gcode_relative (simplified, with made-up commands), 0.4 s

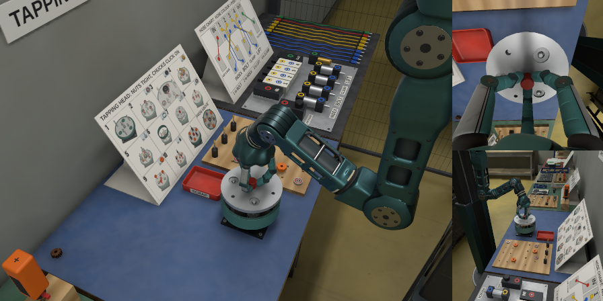R 352 19 121, 0 0 -100, -95 30 0, 17, tips 0 -17 152, 14 8 152, -16 9 152. Base. Camera -31 573 846, 47 -56 -68, -77 -64 -1

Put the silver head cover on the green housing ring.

G91 G1 X-0.5 Y0.4 Z-9.9 A0.0 B0.0 C0.0 S2.3
